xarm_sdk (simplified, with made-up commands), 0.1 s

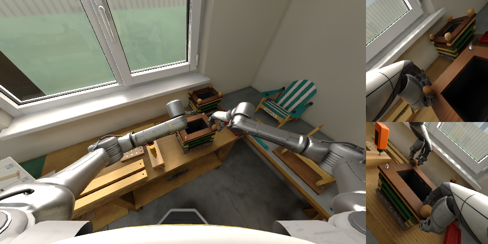R 614 -203 186, 1 0 -100, 76 65 1, 39, tips 14 23 134, 25 78 135, 7 78 136, -11 79 132. L 669 30 190, 0 -1 -100, -99 -14 0, 26, tips 15 -30 134, 24 -71 135, 6 -73 136, -12 -68 132. Base. Head 0 49. Camera 135 -2 786, 66 0 -75, 0 -100 0
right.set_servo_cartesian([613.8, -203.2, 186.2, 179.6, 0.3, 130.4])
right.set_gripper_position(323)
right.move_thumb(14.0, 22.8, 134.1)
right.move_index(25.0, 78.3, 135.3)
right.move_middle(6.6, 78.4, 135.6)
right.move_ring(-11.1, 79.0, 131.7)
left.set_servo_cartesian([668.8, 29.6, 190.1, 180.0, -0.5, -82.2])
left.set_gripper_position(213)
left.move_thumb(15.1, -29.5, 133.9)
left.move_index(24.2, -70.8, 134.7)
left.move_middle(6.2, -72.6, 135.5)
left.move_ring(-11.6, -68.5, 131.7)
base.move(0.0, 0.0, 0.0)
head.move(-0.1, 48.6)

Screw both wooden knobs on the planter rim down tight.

right.set_servo_cartesian([613.5, -202.7, 186.5, 179.7, 0.3, 130.5])
right.set_gripper_position(322)
right.move_thumb(14.6, 22.8, 134.2)
right.move_index(25.1, 78.4, 135.3)
right.move_middle(6.7, 78.4, 135.7)
right.move_ring(-11.0, 78.4, 131.6)
left.set_servo_cartesian([669.0, 30.0, 190.7, 180.2, -0.1, -81.8])
left.set_gripper_position(82)
left.move_thumb(15.7, -42.4, 130.9)
left.move_index(23.6, -63.9, 133.0)
left.move_middle(6.2, -66.6, 133.5)
left.move_ring(-11.6, -68.1, 131.7)
base.move(0.1, 0.0, 0.0)
head.move(-0.2, 48.6)
